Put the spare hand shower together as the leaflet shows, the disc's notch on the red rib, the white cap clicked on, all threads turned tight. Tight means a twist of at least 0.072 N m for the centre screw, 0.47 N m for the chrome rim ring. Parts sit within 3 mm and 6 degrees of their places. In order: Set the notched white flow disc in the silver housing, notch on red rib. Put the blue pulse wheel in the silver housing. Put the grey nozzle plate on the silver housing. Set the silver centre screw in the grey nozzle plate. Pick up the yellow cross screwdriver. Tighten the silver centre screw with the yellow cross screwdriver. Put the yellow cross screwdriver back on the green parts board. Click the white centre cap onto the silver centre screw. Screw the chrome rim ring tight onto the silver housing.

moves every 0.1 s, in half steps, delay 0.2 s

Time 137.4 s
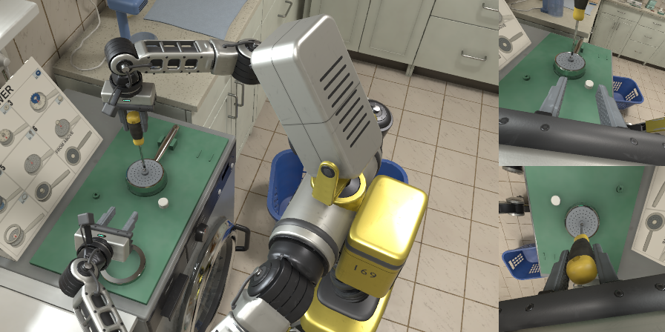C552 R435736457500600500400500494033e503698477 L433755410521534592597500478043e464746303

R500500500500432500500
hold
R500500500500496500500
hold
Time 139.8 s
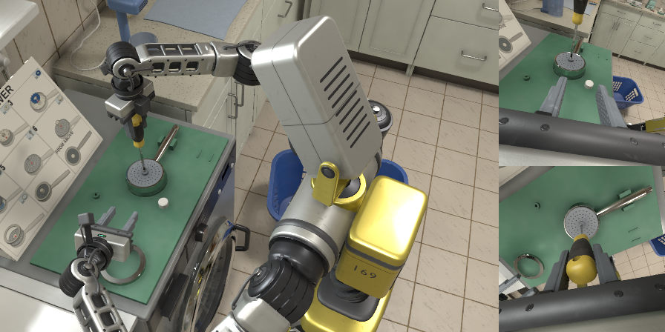C552 R436738457499600501562500578033e503700478 L433755410521534592597500478043e464746303

R499502498498618501500
R499502498498618501500
R497502499498618501500
R497502499498618501500
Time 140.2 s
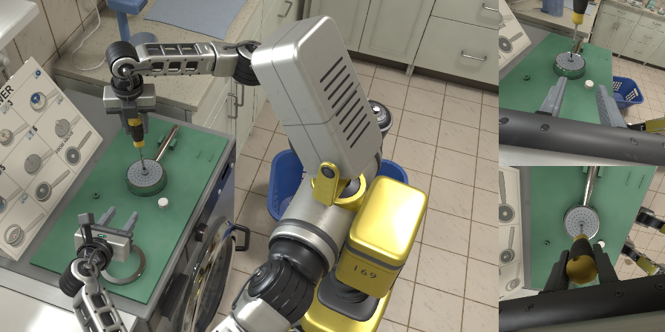C552 R436738457500600500600500500033e503700478 L433755410521534592597500478043e464746303

R497500499500606500500
R497492499500556500500
R498484501498496501500
R500486500499440503500
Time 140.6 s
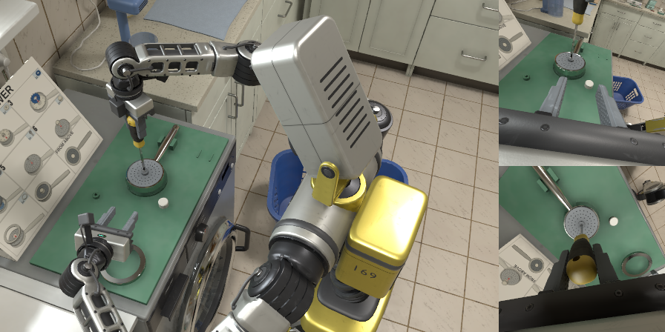C552 R435738457500600500565500424033e503699477 L433755410521534592597500478043e464746303

R501494502501402502500
R500500500502388499500
R500500500502386499500
R502500499500386500500
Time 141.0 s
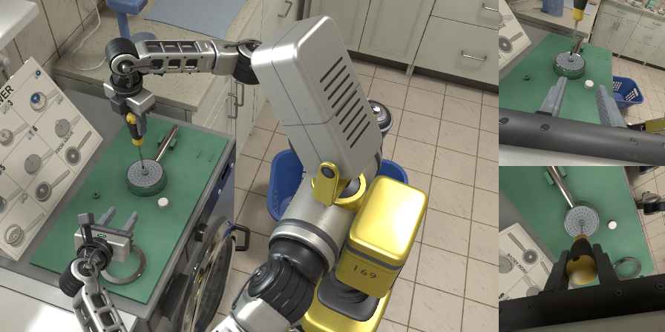C552 R435736457499600500587501452033e503698477 L433755410521534592597500478043e464746303

R500498500500386500500
R500500500500384500500
R500500500500384500500
R500500500500386500500
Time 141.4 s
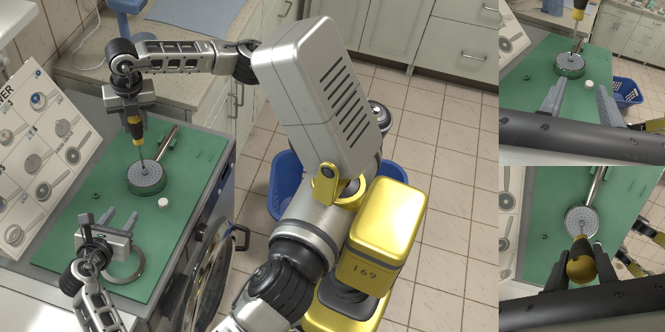C552 R435736457500600500594500535033e503698477 L433755410521534592597500478043e464746303

R500498500500386500500
R500498500500384500500
R501500502500384500500
R500500500498384501500
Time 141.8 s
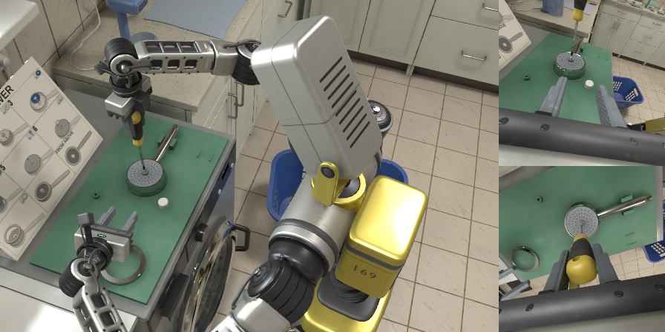C552 R435736457500600500533500594033e503698477 L433755410521534592597500478043e464746303

R500500500498386501500
R500500500500386500500
R500500500501384502500
R500500500501384502500
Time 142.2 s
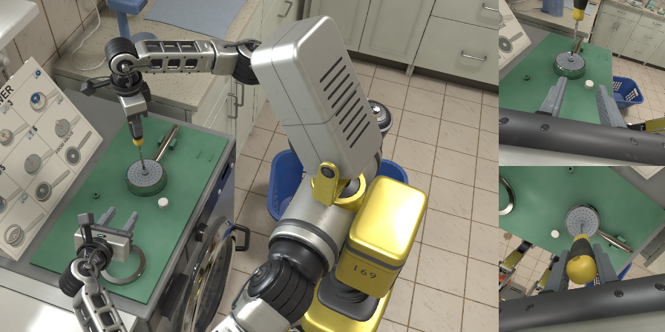C552 R435736457500600499449500586033e503698477 L433755410521534592597500478043e464746303

R500500500500384500500
R500500500500384500500
R500498500500386500500
R500498500500386500500
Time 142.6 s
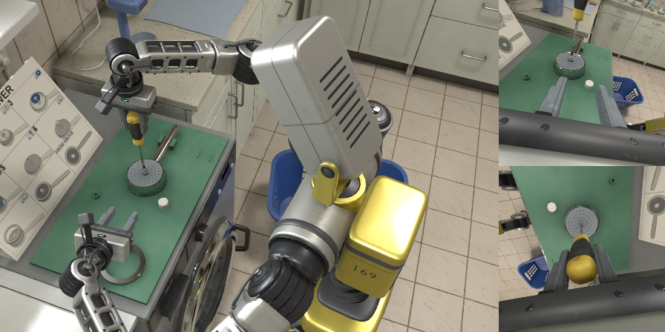C552 R435736458499600500401499516033e503698477 L433755410521534592597500478043e464746303

R500498500500392500500
R500500500500432500500
hold
hold
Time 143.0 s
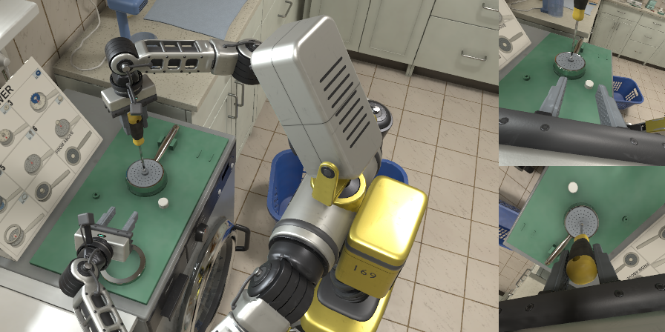C552 R435736458500600499423499436033e503698477 L433755410521534592597500478043e464746303

hold
R500510500
R500518500500508500500
R500514500500548500500
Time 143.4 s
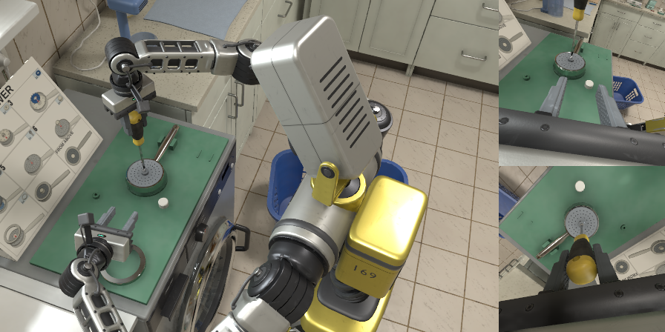C552 R435736458500600499430499429033e503698477 L433755410521534592597500478043e464746303

R500504500500592500500
R500502500500614500500
R501502502500618500500
R501502502499618498500
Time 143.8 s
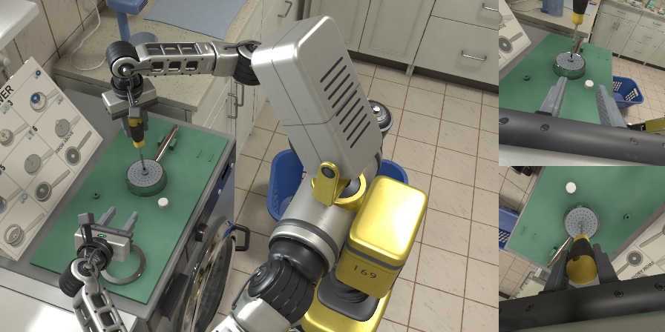C552 R435738457499600500409499457033e503700478 L433755410521534592597500478043e464746303

R501502502499620498500
R500504500499618498500
R502504499499618498500e497508499
R502504499499618498500
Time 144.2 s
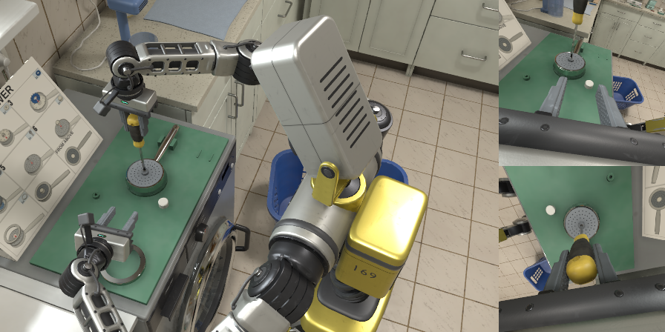C552 R435738458499600500410500544033e503699478 L433755410521534592597500478043e464746303

R502504499499618498500
R500504500499618498500
R500504500499618498500
R499504498499618498500
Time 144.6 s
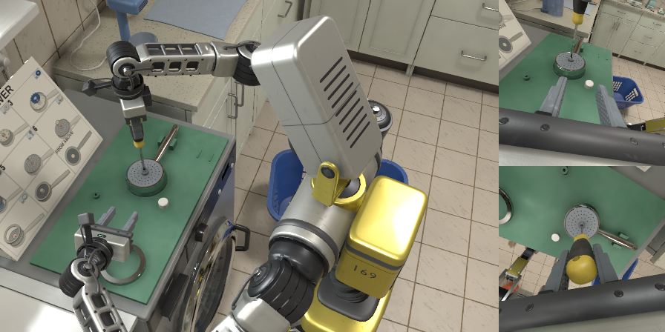C552 R435738458499600500478500598033e503700478 L433755410521534592597500478043e464746303

R501504497499618498500
R501504497500618500500
R499504498500616500500
R498504501497618499500
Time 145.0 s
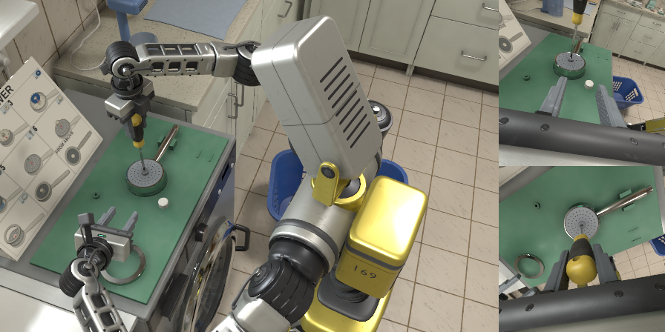C552 R435738458500600500563500578033e503700478 L433755410521534592597500478043e464746303

R498504501497618499500
R499504498500618500500
R499504498500618500500
R499504498500618500500
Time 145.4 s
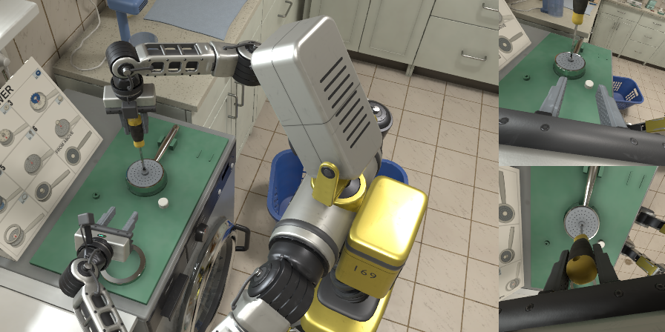C552 R435738458500600500600500500033e503700478 L433755410521534592597500478043e464746303

R498502501498608501500
R498494501
R498486501500496500500
R499486498500440500500
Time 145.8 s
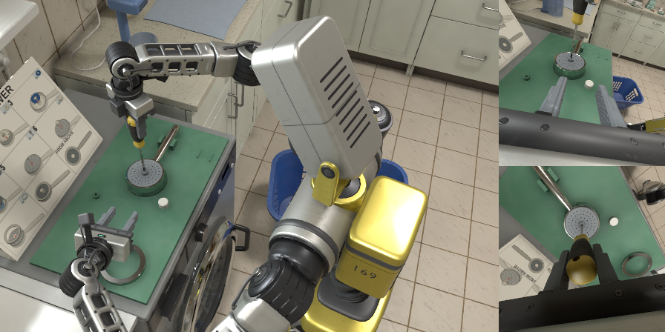C552 R435738458500600500565500424033e503700478 L433755410521534592597500478043e464746303

R501494497500402500500
R500498500501388502500
R501498502501386502500
R501500502500384500500
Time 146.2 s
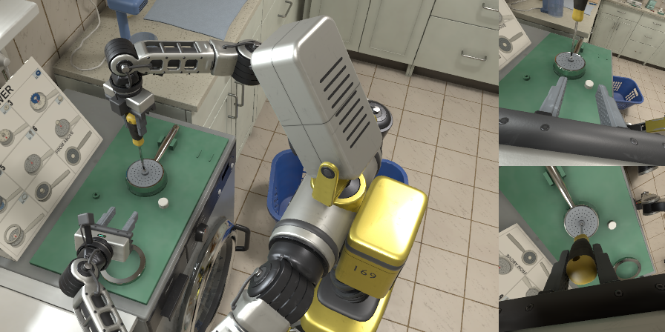C552 R435736457500600499587500451033e503699477 L433755410521534592597500478043e464746303

R502500499500384500500
R501500497500386500500
R500500500501386502500
R500500500501384502500
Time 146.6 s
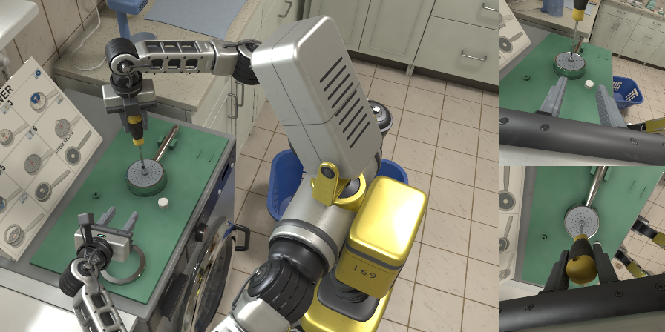C552 R435736458500600500593500536033e503699477 L433755410521534592597500478043e464746303

R501500502500384500500
R500500500500386500500
R500500500500386500500
R500498500500384500500
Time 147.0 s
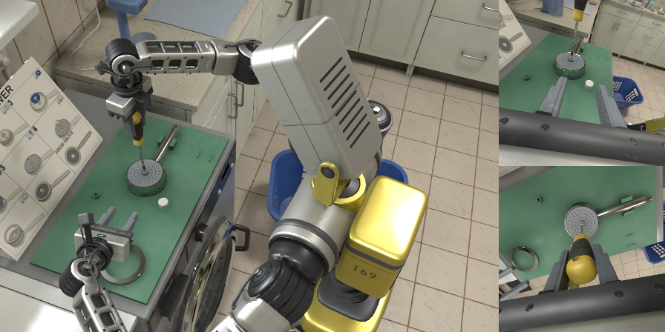C552 R436736457499600500543500590033e503699477 L433755410521534592597500478043e464746303

R500498500500384500500
R500500500500384500500
R500500500500384500500
R498500501500386500500
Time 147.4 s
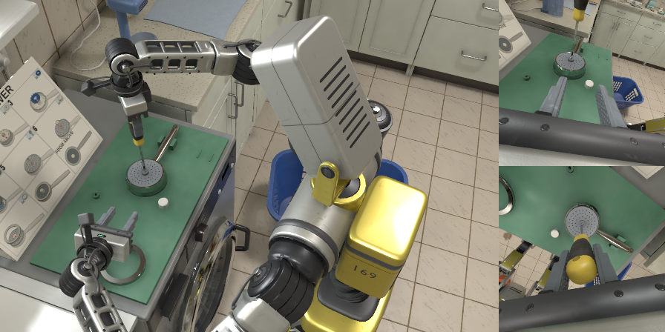C552 R436736458500600500449500586033e503699477 L433755410521534592597500478043e464746303

R498500501500386500500
R500500500501384502500
R500498500501384502500
R500498500500386500500
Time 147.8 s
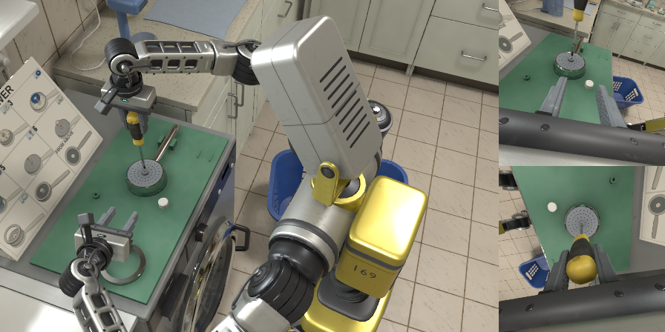C552 R435736458500600500401500516033e503699477 L433755410521534592597500478043e464746303

R500500500499394498500
R500500500500432500500
hold
R500500500500496500500
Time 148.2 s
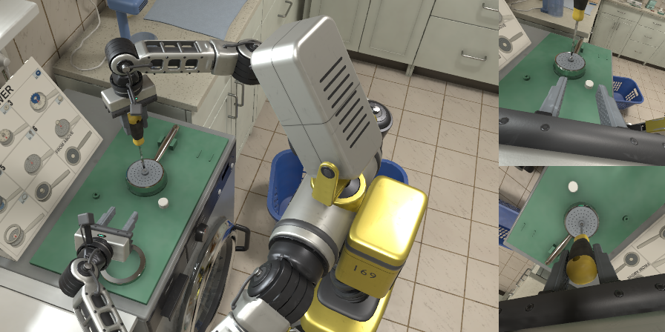C552 R435736458500600500423500436033e503699477 L433755410521534592597500478043e464746303

hold
hold
R500508500
R502516499500508500500
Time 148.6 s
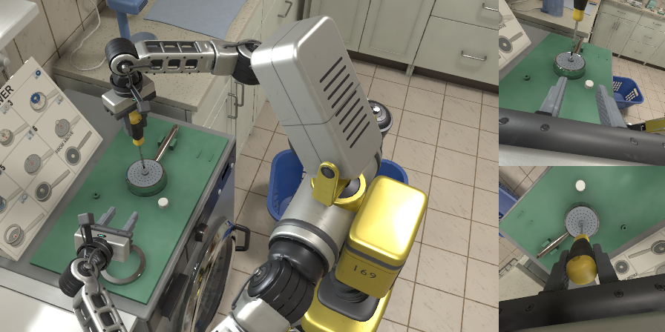C552 R435736458500600500430500428033e503699477 L433755410521534592597500478043e464746303

R500512500500548500500
R500504500500592500500
R500502500500612500500
R501502502500614500500
